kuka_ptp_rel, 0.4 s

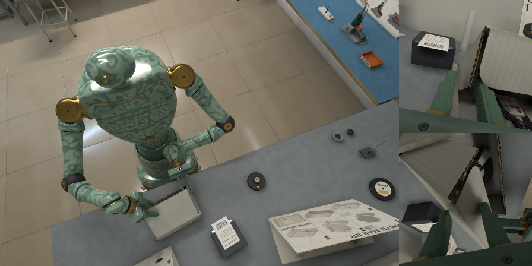R joints 59 24 -42 99 100 -106 -7, 531 -54 158, 15 54 -83, -98 -1 -19, 38. L joints 51 32 -92 117 -8 -110 -49, 495 104 106, 99 4 -9, 4 -100 2, 26. Torso joints 300. Base. Camera 785 121 1206, -45 11 -89, 33 94 -6

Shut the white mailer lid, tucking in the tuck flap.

R: PTP_REL {A1 -6.25, A2 1.37, A3 1.32, A4 7.59, A5 -10.19, A6 4.89, A7 -3.52}
R: GRIP(35.0)
L: PTP_REL {A1 -5.61, A2 0.16, A3 -2.24, A4 7.39, A5 -2.06, A6 -9.33, A7 0.66}
